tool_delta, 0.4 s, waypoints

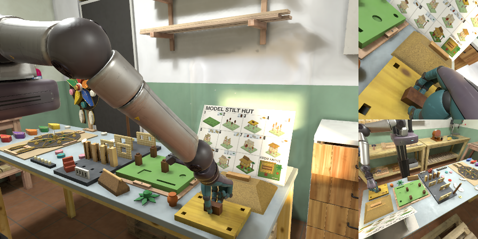R 85 435 672, 0 100 0, 54 0 84, 27, tips 16 25 124, 24 68 125, 6 66 125, -10 40 66, -22 39 60. Base. Camera 455, -1 23 97, 100 4 0

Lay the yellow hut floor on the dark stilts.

R500500500500500500496t500500500i500494500m501499500r500500500l500500500 B500500500
